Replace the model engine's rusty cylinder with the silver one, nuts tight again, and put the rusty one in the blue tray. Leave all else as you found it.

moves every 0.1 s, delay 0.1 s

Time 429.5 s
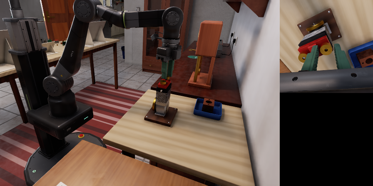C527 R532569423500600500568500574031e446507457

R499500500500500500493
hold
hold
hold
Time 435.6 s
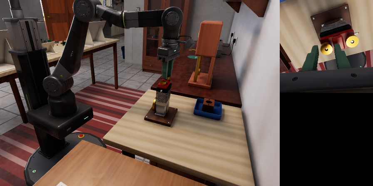C527 R532569423500600500450500414031e445507457

R499500500499447500500
R499500500500447500500
R499501500500447500500
R499501500500447500500
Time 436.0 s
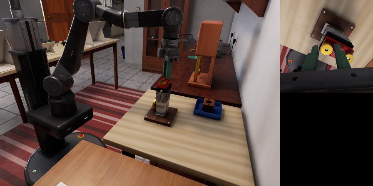C527 R532569423500600500525500403031e445507457

R499500500500447500500
R499500500500447500500
R498501500499447500500
R498501500499447500500
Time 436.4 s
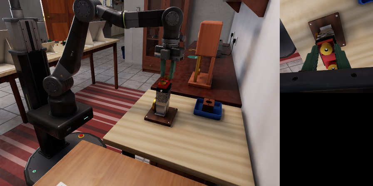C527 R532569423500600500586500450031e446507457

R499500500500447500500
R499500500500447500500
R499500500500447500500
R499500500500447500500
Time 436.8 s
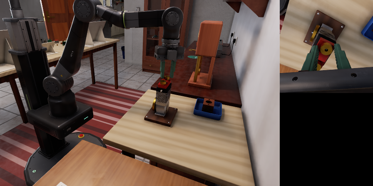C527 R532569423500600500597500525031e446507457

R499501500500450500500
R499501500500469500500
R498500500500489500500
hold
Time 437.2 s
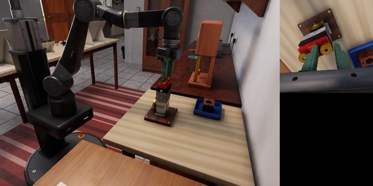C527 R532569423500600500568500574031e446507457

R499500500500500499493
hold
R499501500500500500500
R499501500500500500493
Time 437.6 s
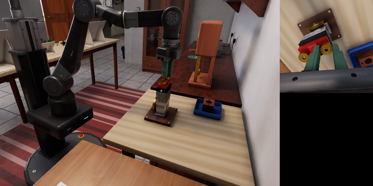C527 R532569423500600500567500574024e445507457

hold
R499501500500500500493
R499501500500504500500
R499501500500522500500
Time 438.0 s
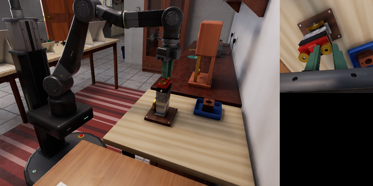C527 R532569423500600500568500574023e445507457

R499501500500541500500
R499501500500551500500
R499501500500553500500
R499501500500553500500
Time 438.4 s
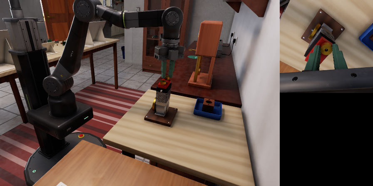C527 R532569423500600500597500523023e446507457

R499501500500553500500
R499501500500553500500
R499501500500553499500
R499501500500553499500
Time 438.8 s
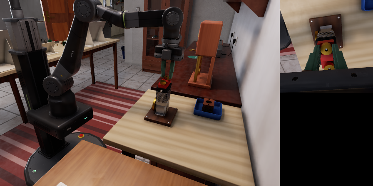C527 R532569423500600500585500447023e446507457

R499501500500553500500
R498501500500553500500
R498501500500553500500
R498501500500553499500
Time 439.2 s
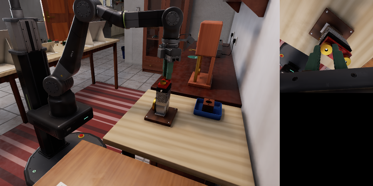C527 R532569423500600500523499403023e446507457

R498501500500553500500
R498501501501553500500
R498501501501553500500
R499501501500553500500
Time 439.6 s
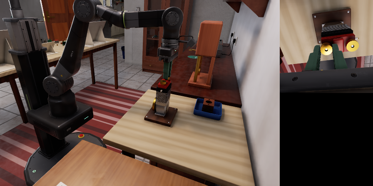C527 R532569423500600499447500415023e445507457

R499501501500553500500
R499501501501553499500
R499501501501553499500
R499501501500554500500
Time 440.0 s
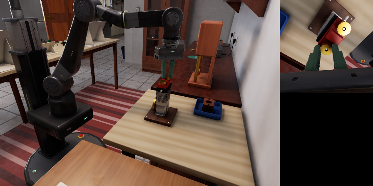C527 R532569423500600500403500477023e446507457

R499501501500554500500
R499501501500553499500
R499501501501553499500
R499501501501553499500
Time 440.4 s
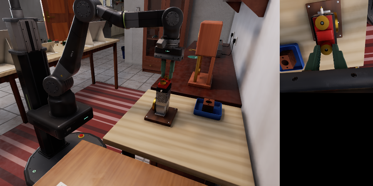C527 R532569423500600499415500553023e446507457

R499501501500553500500
R499501501500553500500
R499501501500549499500
R499501501500531499500
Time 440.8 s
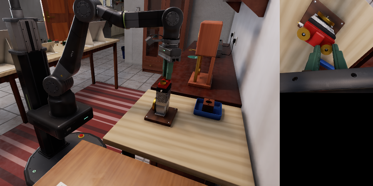C527 R532569423500600500477500597023e446507457

R499501501500512500500
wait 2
R499501501500499500514
R499501501500499500508
hold
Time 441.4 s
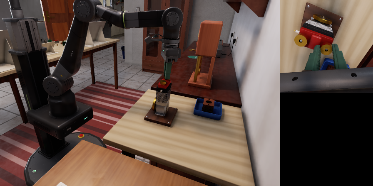C527 R532569423500600499496501600023e445507457

hold
hold
hold
R499500499500496500500
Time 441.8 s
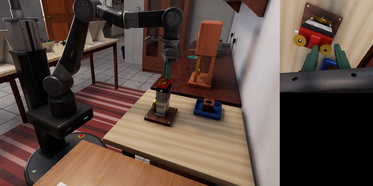C527 R532570424500600499495501600031e446507457

R499500499500478500500
R499500500500459500500
R498500500500449500500
R498500500500447500500
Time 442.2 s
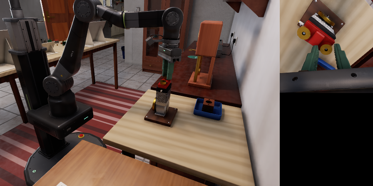C527 R532569423500600499456501590031e446507457

R499500500500447500500
R499501500500447500500
R499501500500447500500
R499500500500447500500
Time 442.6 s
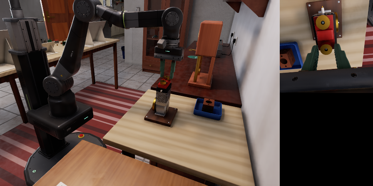C527 R532569423500600499405500532031e445507457

R499500500500447500500
R499501500500447500500
R499501500500447500500
R499500500500447500500
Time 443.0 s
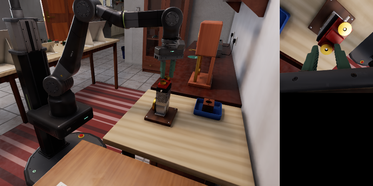C527 R532569423501600500410500456031e445507457

R499500500500447500500
R498501500499447500500
R498501500499447500500
R499500501500447500500
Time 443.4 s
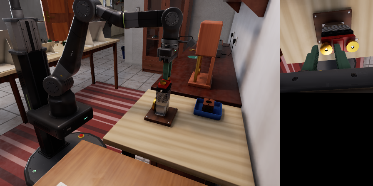C527 R532569423501600500468500405031e445507457

R499500500500447501500
R499501500499447500500
R499501500500447500500
R499500500500447500500
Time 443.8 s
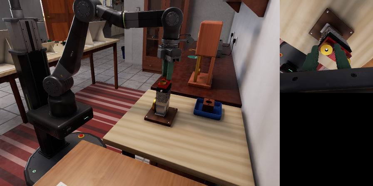C527 R532569423500600500544500410031e445507457

R499500500500447500500
R498500500500447500500
R499500500500447500500
R499501500499447500500
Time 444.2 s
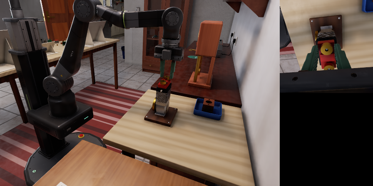C527 R532569423500600500595500468031e446507457

R499501500499447500500
R499500500500447500500
R499500500500447500500
R498500500500451500500
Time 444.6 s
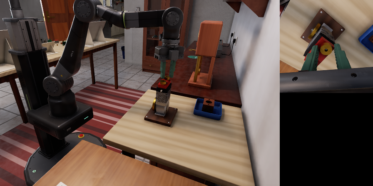C527 R532569423500600500590500544031e446507457

R498500500500469500500
R499501500500488500500
hold
R499500500500500499493
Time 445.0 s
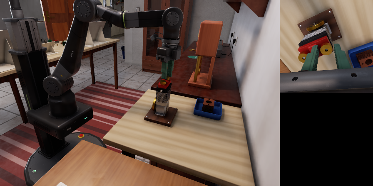C527 R532569423500600500567500574031e446507457

hold
hold
hold
R499501500500500500493
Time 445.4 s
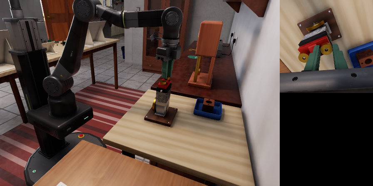C527 R532569423501600500567500574024e445507457

hold
R499501500500504500493
R499501500500522500500
R499501500500542500500
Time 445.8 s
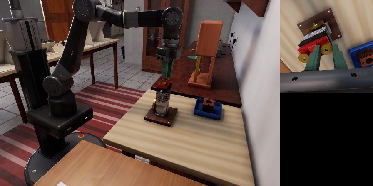C527 R532569423500600500571500570023e445507457

R499501500500551500500
R499501500501553500500
R499501500501553500500
R499501500500553500500
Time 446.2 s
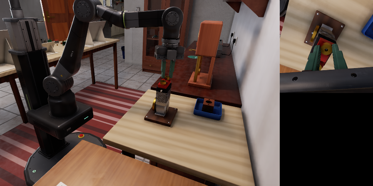C527 R532569423500600500600500503023e446507457

R499501500500553500500
R499501500500553499500
R498501500500553499500
R498501500500553500500
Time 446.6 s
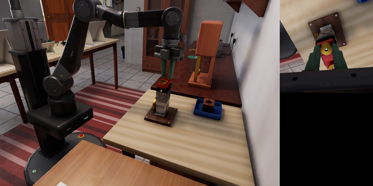C527 R532569423501600500573500432023e446507457

R498501500500553500500
R498501500500553500500
R498501500500553500500
R498501500500553500500
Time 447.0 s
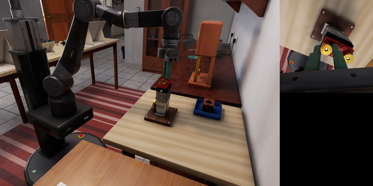C527 R532569423501600499503499400023e445507457

R498501501501553500500
R498501501501553500500
R498501501501553500500
R498501501501553500500
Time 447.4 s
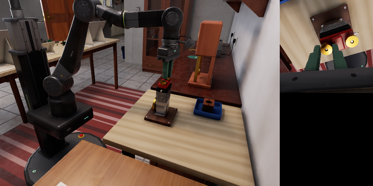C527 R532569423500600499432500427023e445507457

R498501501501553500500
R498501501500553500500
R499501501500553500500
R499501501501553499500
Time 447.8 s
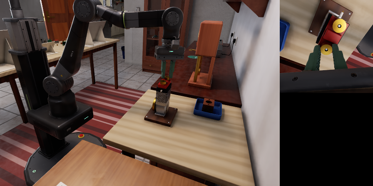C527 R532569423500600499400500497023e445507457

R499501501501553499500
R499501501500553500500
R499501501500553500500
R499501501500553499500
